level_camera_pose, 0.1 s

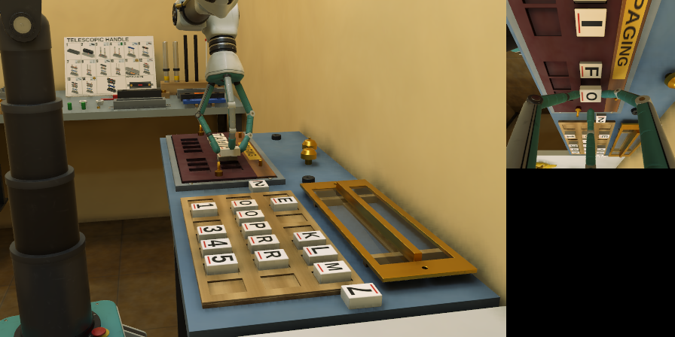R -50 302 1158, 8 91 -40, 94 -20 -28, 41, tips 0 -29 199, 25 15 199, -19 11 198. Base. Camera 360, 0 29 96, 100 0 0
R488576539508591460594480472041t500500500i500500500m500500500 B500500500

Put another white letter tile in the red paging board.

R488579540508591460594479472026t500504498i495493498
